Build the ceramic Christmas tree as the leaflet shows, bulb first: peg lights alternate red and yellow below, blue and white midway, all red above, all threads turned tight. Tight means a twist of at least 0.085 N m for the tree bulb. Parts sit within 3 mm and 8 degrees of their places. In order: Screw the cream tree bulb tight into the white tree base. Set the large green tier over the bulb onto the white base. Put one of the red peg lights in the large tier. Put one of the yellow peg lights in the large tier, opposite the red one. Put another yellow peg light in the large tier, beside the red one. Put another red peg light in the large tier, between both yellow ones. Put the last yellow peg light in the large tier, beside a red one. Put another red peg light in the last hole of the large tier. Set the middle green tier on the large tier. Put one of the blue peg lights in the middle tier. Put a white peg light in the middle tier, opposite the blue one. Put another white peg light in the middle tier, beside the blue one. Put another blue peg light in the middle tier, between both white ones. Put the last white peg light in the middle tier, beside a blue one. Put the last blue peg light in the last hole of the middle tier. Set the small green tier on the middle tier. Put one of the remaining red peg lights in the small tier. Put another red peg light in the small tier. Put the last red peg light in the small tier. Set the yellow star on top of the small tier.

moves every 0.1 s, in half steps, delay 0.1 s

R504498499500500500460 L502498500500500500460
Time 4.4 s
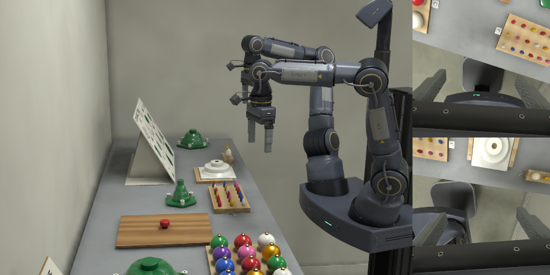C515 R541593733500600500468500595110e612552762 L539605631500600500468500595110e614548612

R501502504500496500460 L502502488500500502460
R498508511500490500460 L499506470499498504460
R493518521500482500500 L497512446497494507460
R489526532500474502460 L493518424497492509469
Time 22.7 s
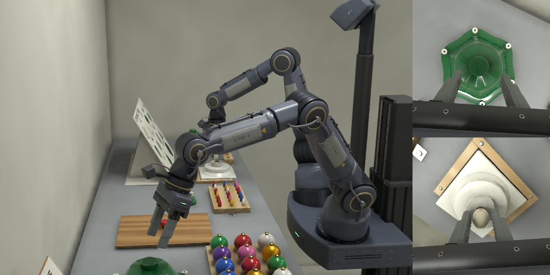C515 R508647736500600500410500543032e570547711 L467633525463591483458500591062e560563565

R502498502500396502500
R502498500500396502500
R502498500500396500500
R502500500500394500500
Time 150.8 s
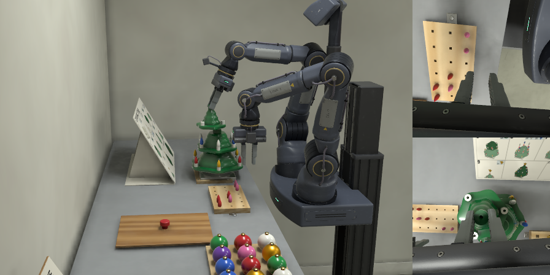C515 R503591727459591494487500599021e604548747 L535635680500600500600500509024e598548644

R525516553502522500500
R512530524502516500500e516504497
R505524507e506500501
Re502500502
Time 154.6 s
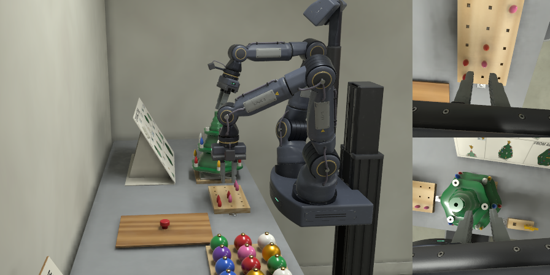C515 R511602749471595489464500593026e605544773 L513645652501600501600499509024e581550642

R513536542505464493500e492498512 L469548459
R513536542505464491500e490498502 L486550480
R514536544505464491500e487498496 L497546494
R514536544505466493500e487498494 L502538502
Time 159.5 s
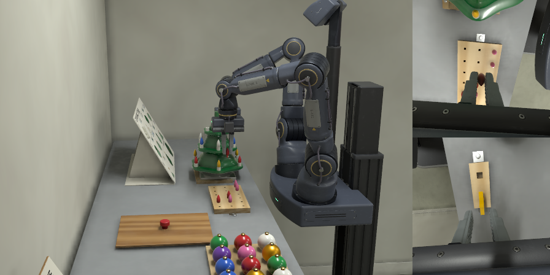C515 R521640794500600500400500491026e590545792 L518624696500600500600500509011e579548649

L518452592
L515452589
L513452589
L511452591
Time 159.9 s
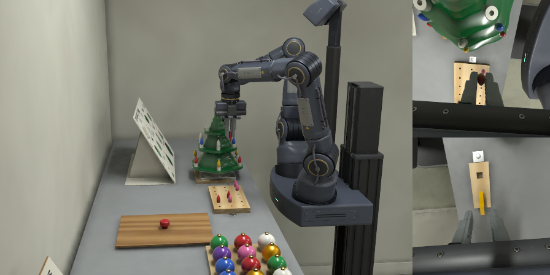C515 R521640794500600500400500491026e590545792 L520614714500600500600500509011e573548656

L505454590
L499454591
L488458587
L473464584
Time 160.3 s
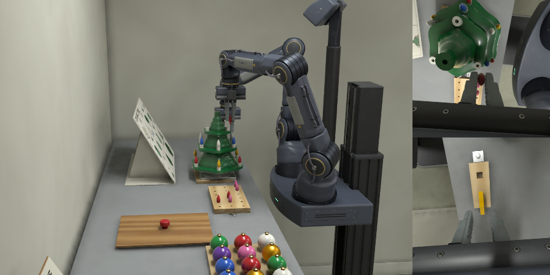C515 R521640794500600500400500491026e590545792 L520604734500600500600500509011e564550669

R502498500 L456478574
L441500559
L447520537
L470532517
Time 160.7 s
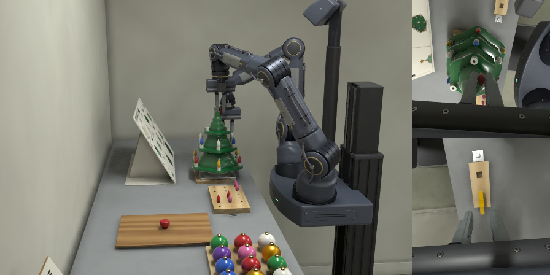C515 R521640795500600500400500491026e590545792 L509604747501600500600499509011e553556684

L492528501
hold
hold
hold
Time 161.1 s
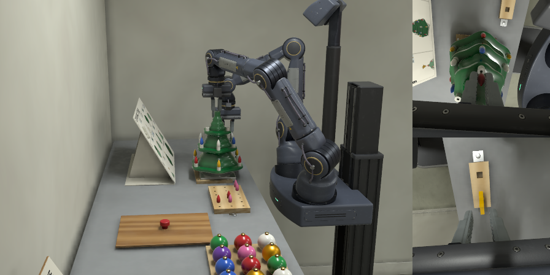C515 R521640795500600500400500491026e590545792 L508607748500600500600500509011e552556684

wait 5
L503506495
L503512495
L502512498
L502510500
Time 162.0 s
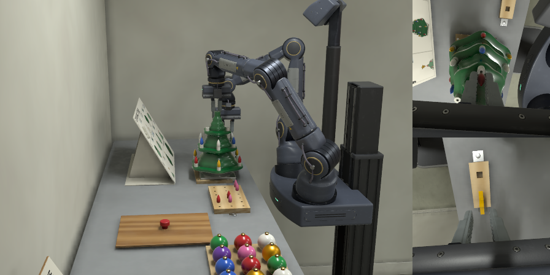C515 R521640795500600500400500491026e590545792 L508609748500600500600500509011e552556683

L502510498
L504508497
L504504497
hold
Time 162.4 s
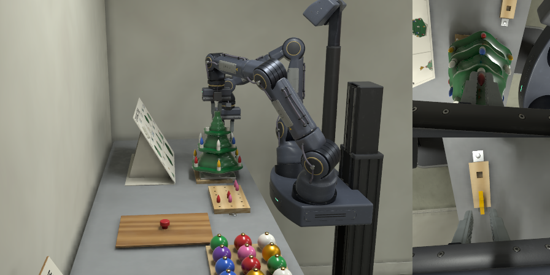C515 R521640795500600500400500491026e590545792 L508611748500600500600500509011e552556683

hold
hold
L502502498
L502504498500500500512
L502504500
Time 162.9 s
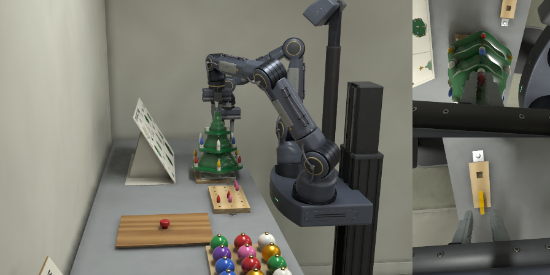C515 R521640795500600500400500491026e590545792 L508612748500600500600500509011e552556683

hold
hold
L502498498
hold
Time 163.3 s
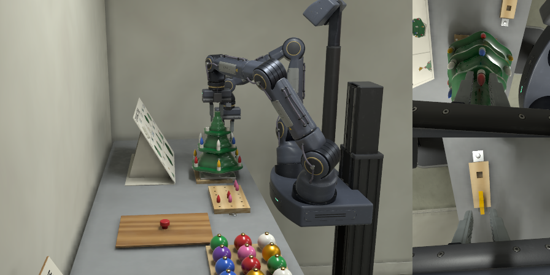C515 R521640795500600500400500491026e590545792 L508612748500600500600500509023e552556683

L502494498
L504478497
L503458495
L505434483500496502500
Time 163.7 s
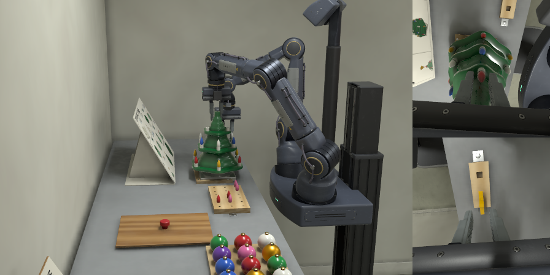C515 R521640795500600500400500491026e590545792 L508608747500600500600500509023e553556683

L507422466500492500500
L509438436500488500500
L513468409500486500500
L515492394500486500500
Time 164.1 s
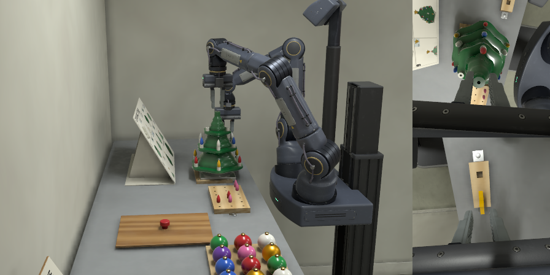C515 R521640795500600500400500491026e590545792 L509595734500600500598500517023e558552675

L514510392498488500500
L514520392498488500500
L515526394500486500500
L515530398500486500500
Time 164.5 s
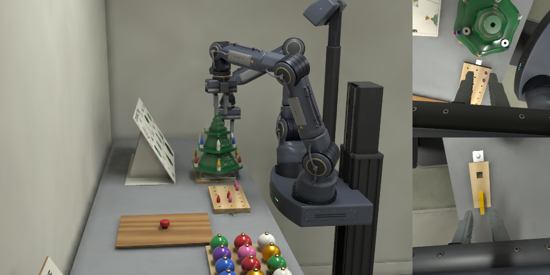C515 R521640794500600500400500491026e590545792 L512600708499600500596500529023e570548659

L515534396500486500500
L513538398500486498500
L512544405500488498500
L511554411500488500500
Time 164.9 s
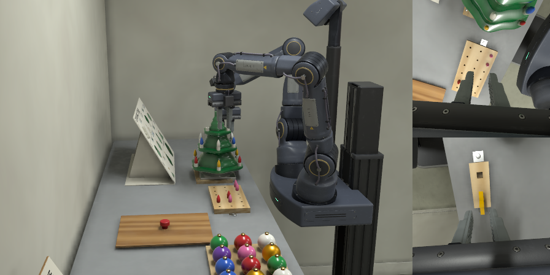C515 R521640794500600500400500491026e590545792 L514608689500600500593500537023e581548649

L512564415498486500500
L512572425498486500500
L509580434500486500500
L507588446500486500500
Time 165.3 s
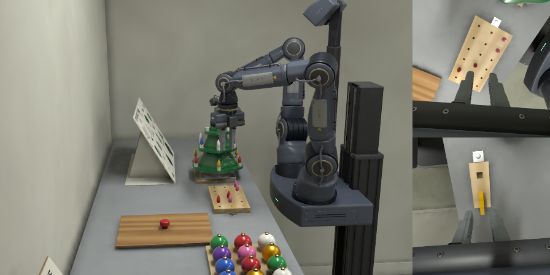C515 R521640794500600500400500491026e590545792 L516627670500600500588499548023e587548645

L507594456498486500500
L507598468498488502500
L505596481500488502500
L503580491500490500500
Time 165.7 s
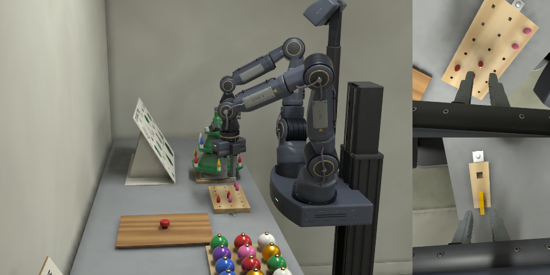C515 R521640794500600500400500491026e590545792 L517649664500600500583500556023e582549645

L502564498
L502552500
L502538500
L502522500
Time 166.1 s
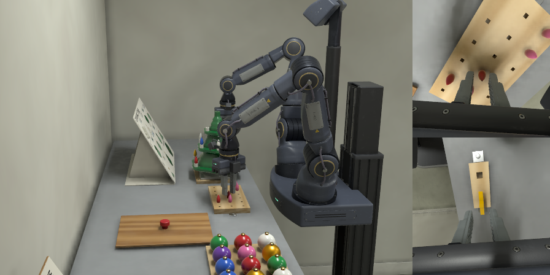C515 R521640794500600500400500491026e590545792 L517659664500600500582500557023e574551645

hold
hold
hold
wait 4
L502500502500498500484
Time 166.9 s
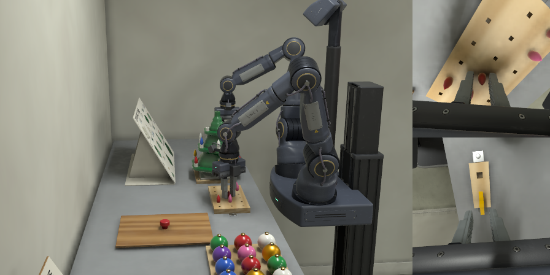C515 R521640794500600500400500491026e590545792 L517660664500600500582500557023e574551645

hold
hold
hold
hold
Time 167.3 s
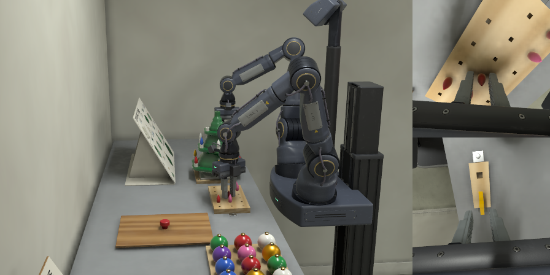C515 R521640794500600500400500491026e590545792 L517660664500600500582500558012e574551645

hold
L500498500
hold
L502488500
L502472500
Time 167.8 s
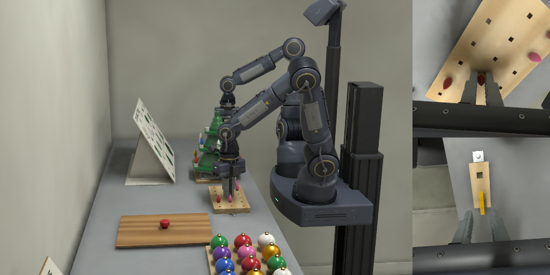C515 R521640794500600500400500491026e590545792 L517659664500600500582500558012e574551645

L502452510500496502500
L502432526500488500500
L503422544500484500500
L502426560500484500500
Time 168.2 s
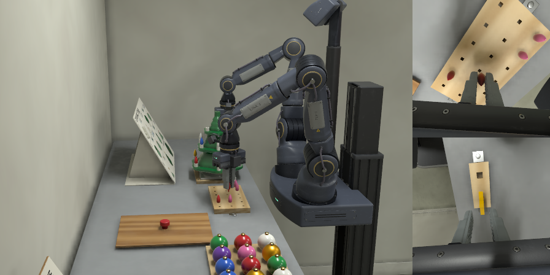C515 R521640794500600500400500491026e590545792 L517647668500600500578500562012e581549646

L502434573500484500500
L505442578500484500500
L504442583502484500500
L504444583502484500500
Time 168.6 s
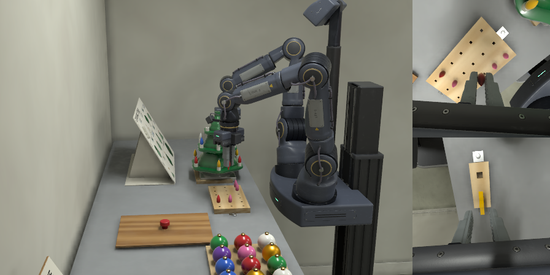C515 R521640794500600500400500491026e590545792 L517631687499600500569501573012e581548649

L504446583500482500500
L504446583500482500500
L504444583500484500500
L504444583502484500500
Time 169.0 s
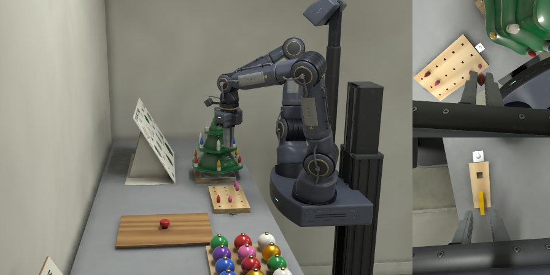C515 R521640794500600500400500491026e590545792 L518621703500600499560501580012e576547655

L504446583502484500500
L504444583500484500500
L505450576500484500500
L504460570500486500500
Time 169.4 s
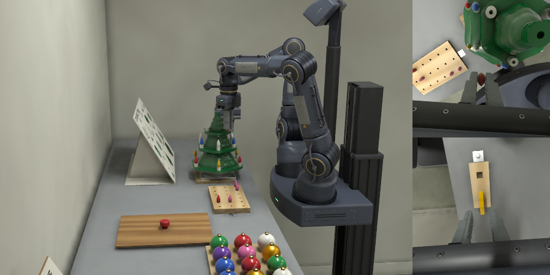C515 R521640794500600500400500491026e590545792 L518607723500600500548500588012e570548664

L503480554500490500500
L503506530502492500500
L502516510
L502510500
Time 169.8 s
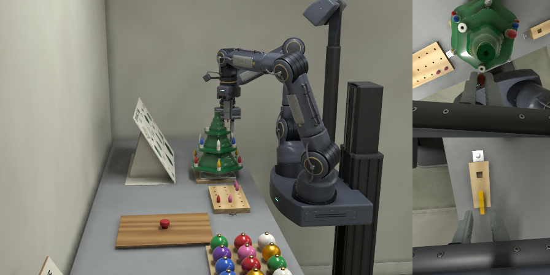C515 R521640795500600500400500491026e590545792 L519607731500600500542500591012e567548670

L502502500500500502500
hold
hold
L503504495
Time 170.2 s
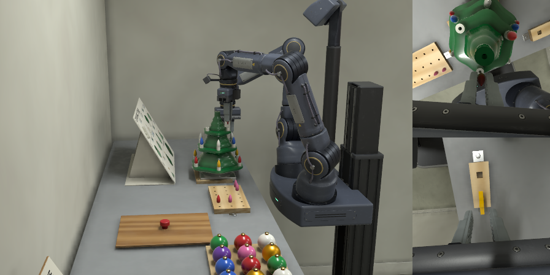C515 R521640794500600500400500491026e590545792 L519607731500600500542500591012e567548670

L505510493
L505512495
L502510500
L502510500
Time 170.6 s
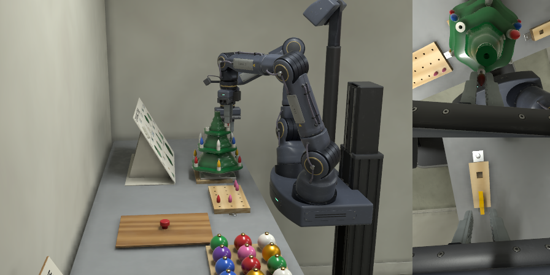C515 R521640794500600500400500491026e590545792 L519610731500600500542500591012e567548669

L502510498
hold
hold
hold
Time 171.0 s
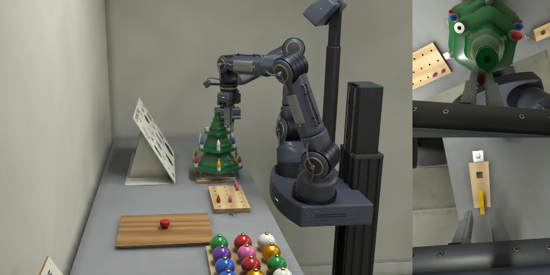C515 R521640794500600500400500491026e590545792 L519611731500600500542500591012e567548669

L504502499
L504506499500500500512
hold
hold
hold
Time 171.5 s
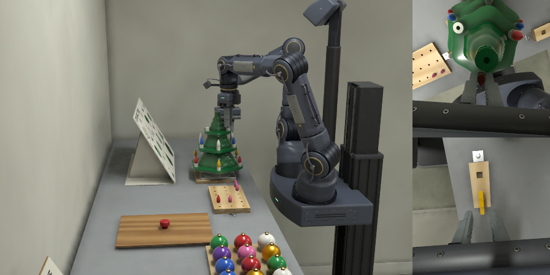C515 R521640794500600500400500491026e590545792 L519612731500600500542500591013e567548669

hold
hold
L502496498
L502480498
L502464498
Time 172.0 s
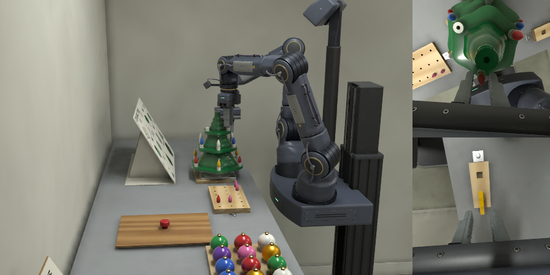C515 R521640794500600500400500491026e590545792 L519611731500600500542500591024e567548669

L502456488500496500500
L499460470500494500500
L495488444500490500500
L491520424500486500500
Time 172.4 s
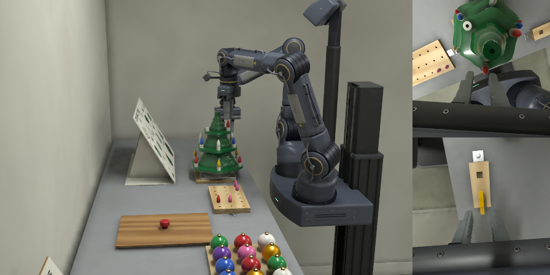C515 R521640795500600500400500491026e590545792 L518604724500600500538500592024e570547666

L490540415500484500500
L491546410500484500500
L491548408500484500500
L491546410500484500500
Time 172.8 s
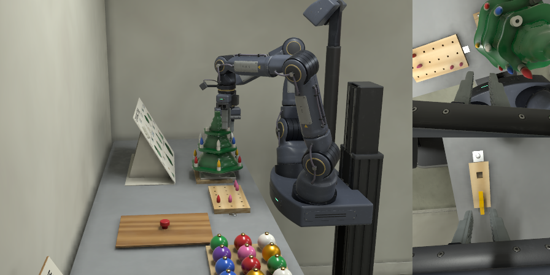C515 R521640794500600500400500491026e590545792 L515612708500600500528500596024e576547656

L491548410500484500500
L489548413500484500500
L489548413498484502500
L489548411498484502500
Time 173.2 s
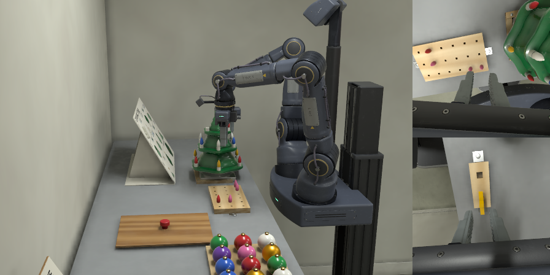C515 R521640794500600500400500491026e590545792 L512624688500600500516500599024e580547651

L489546413500486500500
L489550411500484500500
L492552416500484500500
L493558420498484500500
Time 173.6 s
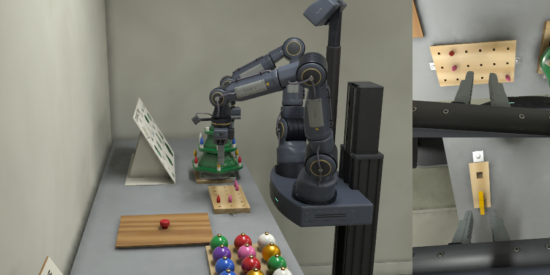C515 R521640794500600500400500491026e590545792 L509636666500600501502499600024e580548647

L493566432498484500500
L493570448500486502500
L497566470500490502500
L502556489
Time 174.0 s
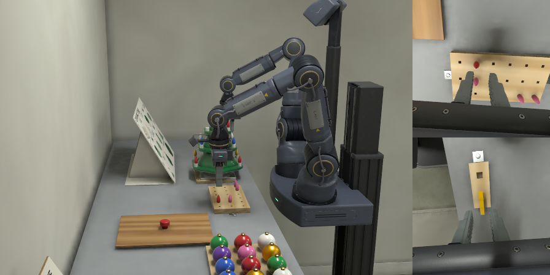C515 R521640794500600500400500491026e590545792 L508650655500600500493500600024e573551646

L502546500498498500500
L502536500
L502520500
L502506500
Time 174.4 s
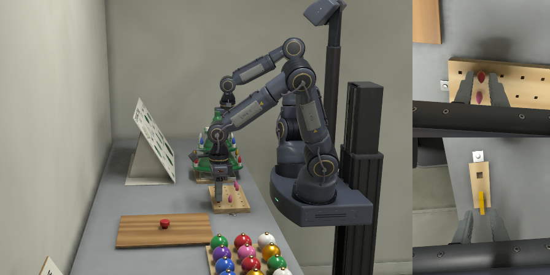C515 R521640794500600500400500491026e590545792 L508659655500600500491500600024e568552646

hold
hold
L502498500500500500484
hold
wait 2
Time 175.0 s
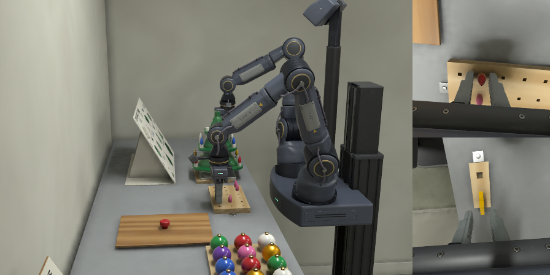C515 R521640794500600500400500491026e590545792 L508660655500600500491500600015e569552646

hold
hold
L502490500
L502470502500498500500
L500446512500494500500
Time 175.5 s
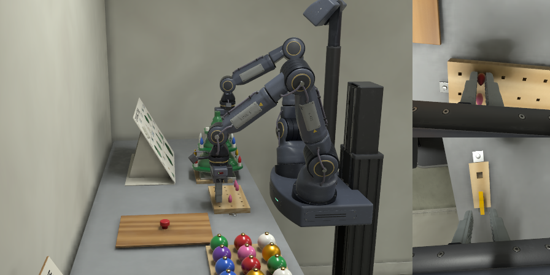C515 R521640794500600500400500491026e590545792 L508658655500600500491500600012e570552646

L497426531500490500500
L495420554500486500500
L492426572500484500500
L492436583502482500500
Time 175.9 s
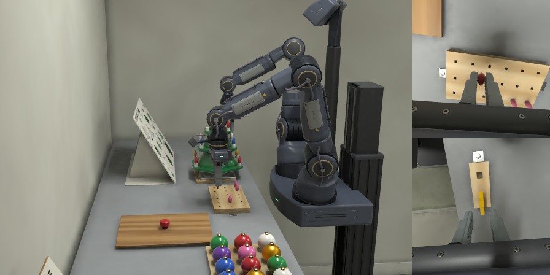C515 R521640794500600500400500491026e590545792 L506641665500600499481501598012e576549649

L491440591502482500500
L491444593500484500500
L491448591500484500500
L489446593500484500500
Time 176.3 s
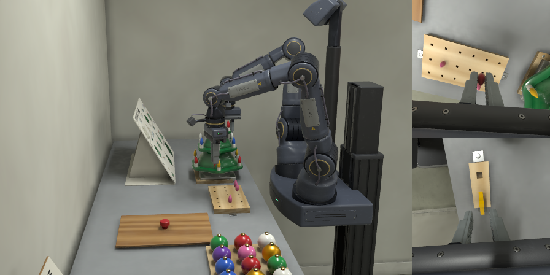C515 R521640794500600500400500491026e590545792 L504630683500600500470500595012e573548654

L491446591500484500500
L491446589502484500500
L491446591502484502500
L491446591500482502500
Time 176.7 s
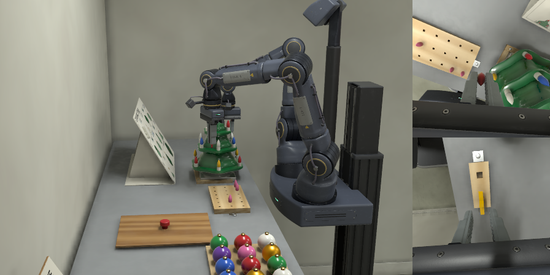C515 R521640794500600500400500491026e590545792 L502618703500600500458500591012e567549663

L491446591500482500500
L490450587500484500500
L492456583500486500500
L494478562502490500500
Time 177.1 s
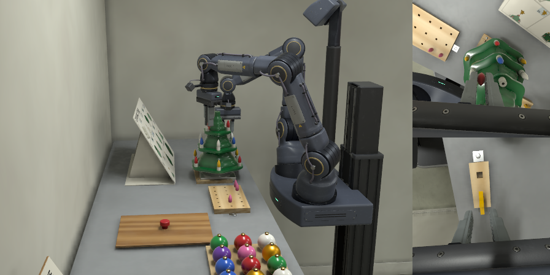C515 R521640794500600500400500491026e590545792 L499605725500600499445501584012e561551677

L498506535502494500500
L498518512500496502500
L500510502
hold
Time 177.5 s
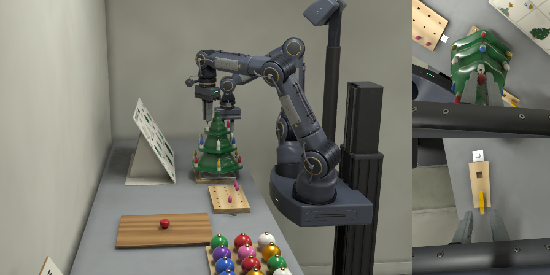C515 R521640794500600500400500491026e590545792 L499607730500600500443500582012e559552680

hold
hold
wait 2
L503500495
hold
